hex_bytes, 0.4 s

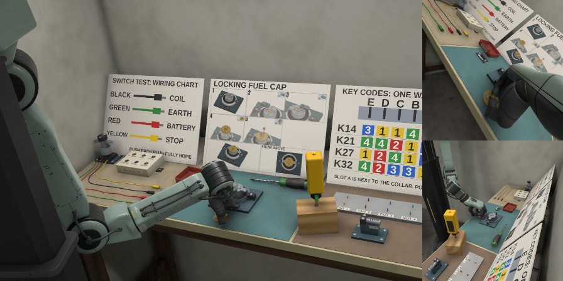R -115 945 1324, 0 100 7, 3 -7 100, 1, tips 22 41 128, 24 70 130, 8 52 80, -13 49 72. Camera 949, -7 46 88, 99 16 0

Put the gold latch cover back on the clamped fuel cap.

7D788264F8078365BDFEB80080080080080080080180D7F8800800800
